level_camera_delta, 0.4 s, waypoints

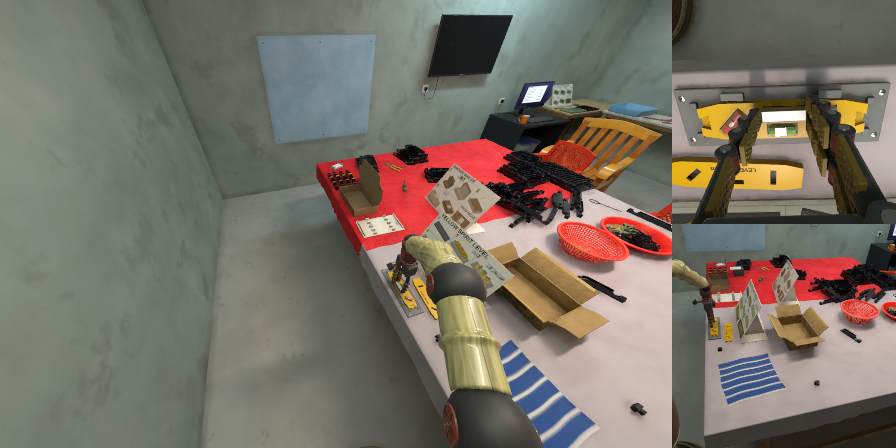R 304 925 607, 0 100 -1, -31 1 95, 51. Base. Camera 974, 0 66 75, 100 0 0

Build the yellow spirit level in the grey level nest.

R500508500500500500490 B500500500
